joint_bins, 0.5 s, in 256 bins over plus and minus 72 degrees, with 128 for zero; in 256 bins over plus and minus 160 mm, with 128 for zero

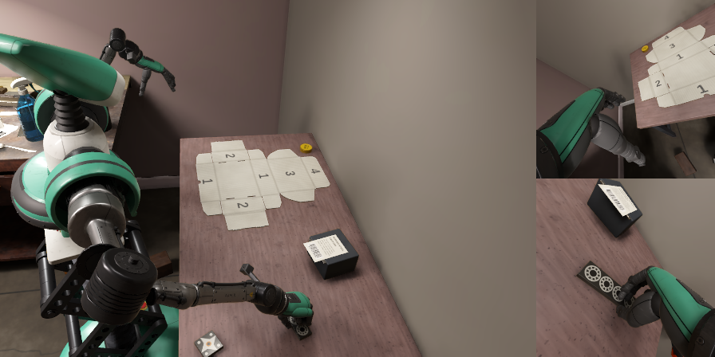R joints 20 104 -52 107 60 -18 33, 408 -514 885, 3 -13 -99, 100 2 3, 11, tips 15 32 124, 23 56 123, 6 61 125, -10 40 65, -21 39 59. L joints 4 58 47 134 75 -111 19, 328 392 1158, 0 0 -100, -100 0 0, 96, tips 15 12 123, 21 -106 124, 4 -106 125, -13 -107 122, -28 -104 102. Torso joints 299. Base. Camera 43 -930 1805, 40 67 -63, 88 -47 6

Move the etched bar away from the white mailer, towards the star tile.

128 129 128 129 128 128 129 51 128 128 128 128 133 128 128 128 128 128 128 128 128 128 128 128 128 128 128 128 128 128 255 128 128 128 128 128 128 128 128 128 128 128 128 128 128 128 128 128 128 128
